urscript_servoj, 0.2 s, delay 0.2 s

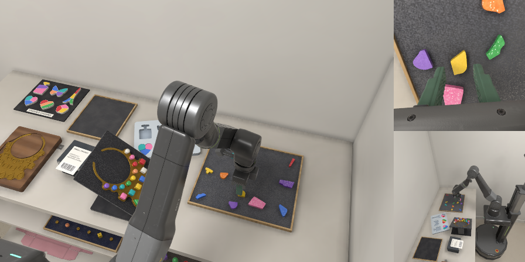R joints 13 47 89 0 44 -97, 530 -174 53, 0 0 -100, 100 -10 0, 36. Torso joints 509. Base. Camera -178 -249 1084, 65 21 -73, 29 -96 -2
servoj([0.2243, 0.8167, 1.5495, 0.0016, 0.7732, -1.6978])
rq_move(170)
set_torso([0.509])
set_base([0.000, 0.000, 0.0000])

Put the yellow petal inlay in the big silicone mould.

servoj([0.2242, 0.8333, 1.5516, 0.0016, 0.7545, -1.6976])
set_base([0.000, 0.000, 0.0001])
